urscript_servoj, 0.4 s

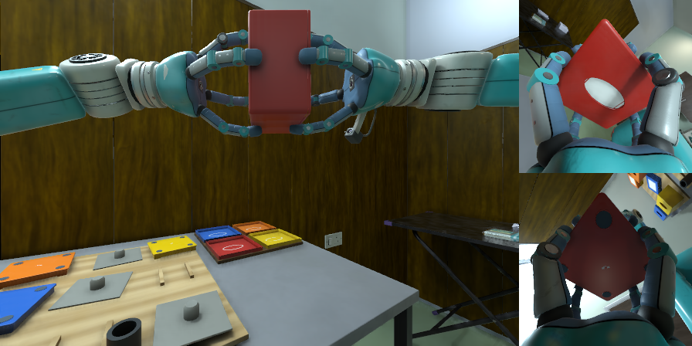R joints 74 64 -53 107 -14 33 22, 451 -55 370, 0 100 0, -100 0 3, 114, tips 0 -63 124, 62 0 125, 0 64 124, -62 0 125. L joints 68 51 -42 106 -42 32 -48, 451 9 369, 0 -100 1, 0 1 100, 114, tips 0 64 123, 65 0 123, 0 -64 123, -66 0 123. Torso joints 381. Base. Head 0 0. Camera 168 0 245, 100 0 0, 0 -100 0
servoj([1.2853, 1.1170, -0.9300, 1.8719, -0.2427, 0.5732, 0.3767]) # right
rq_move(24) # right
set_thumb([0.000, -0.063, 0.124]) # right
set_index([0.062, 0.000, 0.125]) # right
set_middle([0.000, 0.064, 0.124]) # right
set_ring([-0.062, 0.000, 0.125]) # right
servoj([1.1844, 0.8841, -0.7307, 1.8522, -0.7255, 0.5661, -0.8392]) # left
rq_move(24) # left
set_thumb([0.000, 0.064, 0.123]) # left
set_index([0.065, 0.000, 0.123]) # left
set_middle([0.000, -0.064, 0.123]) # left
set_ring([-0.066, 0.000, 0.123]) # left
set_torso([0.381])
set_base([0.000, 0.000, 0.0000])
set_head([0.0011, 0.0016])

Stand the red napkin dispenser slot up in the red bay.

servoj([1.2826, 1.1171, -0.9265, 1.8719, -0.2403, 0.5744, 0.3745]) # right
rq_move(26) # right
set_thumb([0.000, -0.065, 0.124]) # right
set_index([0.064, 0.000, 0.125]) # right
set_middle([0.000, 0.066, 0.124]) # right
set_ring([-0.063, 0.000, 0.125]) # right
servoj([1.1828, 0.8848, -0.7291, 1.8523, -0.7249, 0.5678, -0.8402]) # left
rq_move(62) # left
set_thumb([0.000, 0.023, 0.122]) # left
set_index([0.003, 0.000, 0.114]) # left
set_middle([0.000, -0.004, 0.115]) # left
set_ring([-0.003, 0.000, 0.115]) # left
